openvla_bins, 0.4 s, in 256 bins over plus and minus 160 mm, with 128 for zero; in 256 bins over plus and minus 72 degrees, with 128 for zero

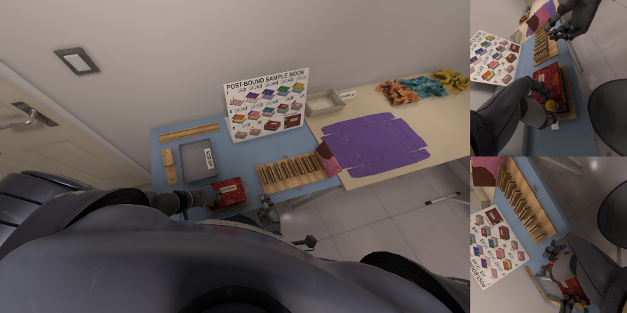R 110 161 603, -37 -84 40, 38 26 89, 16, tips 15 32 125, 24 62 125, 7 63 126, -9 40 66, -21 39 59. L -101 189 644, 0 47 89, -84 48 -25, 34, tips 15 -22 125, 24 -72 126, 6 -71 125, -10 -40 66, -22 -39 59. Base. Head 13 63. Camera 736, 0 -45 -89

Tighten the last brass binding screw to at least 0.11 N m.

128 128 128 128 128 128 42 128 128 128 128 128 128 128 128 128 128 128 128 128 128 128 128 127 128 128 90 53 90 128 128 128 128 128 128 128 128 128 128 128 128 128 128 128 128 128 128 128 128
